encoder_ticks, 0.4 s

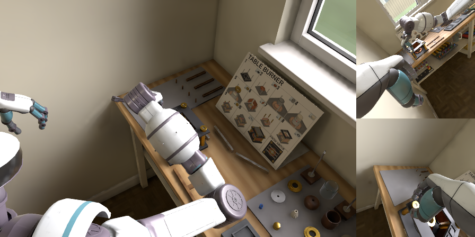R joints 72 42 -40 119 33 -101 57, 717 -206 132, 0 0 -100, 98 -21 0, 25, tips 21 35 153, 33 82 154, 8 79 153. L joints 121 75 -83 137 97 -60 4, 501 179 254, 1 -1 -100, -50 86 -1, 58, tips 21 -19 153, 30 -97 154, 6 -97 155. Torso joints 452. Base. Camera -123 -447 1100, 66 10 -75, 15 -99 0
2868,2528,1598,3399,2428,900,2692,25,21,35,153,33,82,154,8,79,153,3428,2896,1106,3606,3156,1366,2091,58,21,-19,153,30,-97,154,6,-97,155,452,0,0,2048

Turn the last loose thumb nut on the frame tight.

2876,2620,1613,3323,2784,1179,2146,26,21,34,153,33,82,154,8,80,153,3427,2897,1105,3605,3156,1367,2089,58,22,-19,153,30,-98,155,6,-97,154,452,0,0,2048
